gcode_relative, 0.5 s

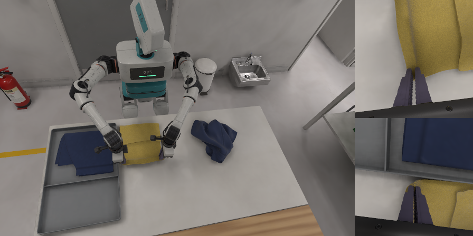R 594 -193 51, 1 9 -100, -100 3 -1, 3. L 601 17 50, 0 -17 -99, -100 3 0, 7. Base. Camera 1085 -119 1194, -53 20 -83, 21 97 11

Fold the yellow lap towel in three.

T1 G91 G1 X-42.1 Y2.0 Z35.8 A0.7 B-2.4 C1.6 S0.0
T2 G91 G1 X-40.9 Y1.1 Z35.9 A3.2 B-2.9 C1.6 S5.3
